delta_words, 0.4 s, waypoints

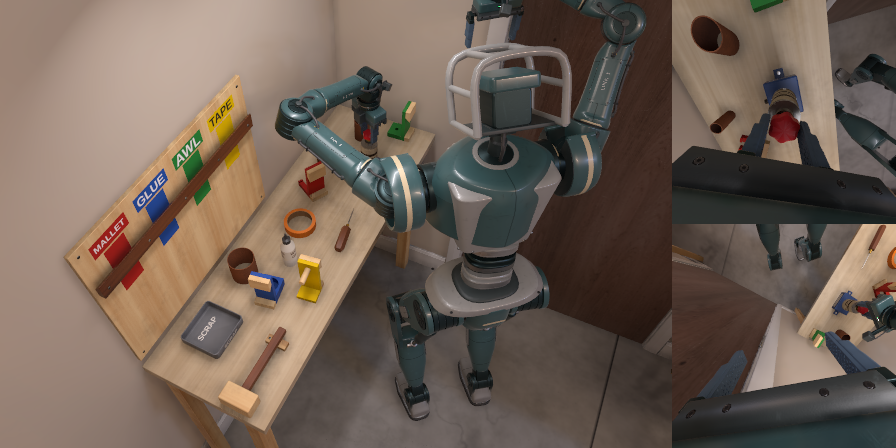R 359 917 1305, 0 100 0, -97 0 -23, 110. L 45 1245 1307, 0 100 1, 58 1 -81, 38. Base. Camera 1421, -4 79 61, 100 4 0

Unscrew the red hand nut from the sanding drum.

R right 0 L right 1 away 1 tipnear 1 ccw 56 tipright 1 close 11 B500500500
